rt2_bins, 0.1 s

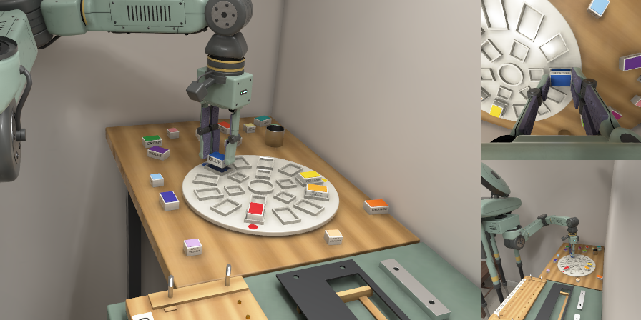R 612 170 51, 0 -1 -100, -50 87 -1, 35. Camera 291 -616 438, 38 82 -43, 92 -38 8

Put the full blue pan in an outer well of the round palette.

0 128 128 125 129 129 128 192
